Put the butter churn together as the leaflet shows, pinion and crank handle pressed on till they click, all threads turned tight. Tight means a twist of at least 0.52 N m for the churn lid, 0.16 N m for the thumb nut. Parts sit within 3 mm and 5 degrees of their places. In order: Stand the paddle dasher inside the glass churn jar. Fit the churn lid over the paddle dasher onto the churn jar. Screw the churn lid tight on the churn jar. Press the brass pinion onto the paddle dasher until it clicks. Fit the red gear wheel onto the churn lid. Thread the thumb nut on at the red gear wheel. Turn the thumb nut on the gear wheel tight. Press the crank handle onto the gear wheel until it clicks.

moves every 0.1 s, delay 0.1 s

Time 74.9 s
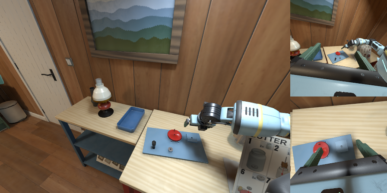C531 R573625367506587549599500488106e628557292 L432521295572514568569498427110e363576223

R453525502501488500500e475509523
R462520502500490500500
R473514502500493500500
R486510500500496500500
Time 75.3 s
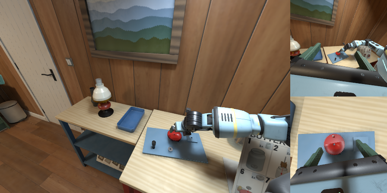C531 R554635369498587550600500505106e617562302 L432522295572514568569498427110e363576223

hold
hold
hold
R500511504
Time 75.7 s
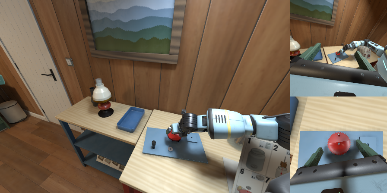C531 R550637369496587550600500509106e615563304 L432522295572514568569498427110e363576223

R499521509499500500500
R498523510
R498517510
R500510505
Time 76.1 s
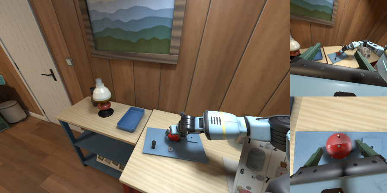C531 R550643371496587549600500509106e612566306 L432522295572514568569498427110e363576223

hold
R500500500
R500500500500500500460
R500501500500500500460
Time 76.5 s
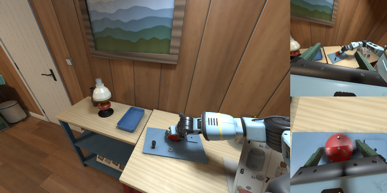C531 R550647373496587549600500509106e611567307 L432522295572514568569498427110e363576223

R500500500500500500460
R500500500500500500490
R500500500500500500490
R500500500500500500490
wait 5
R504487499500502500500
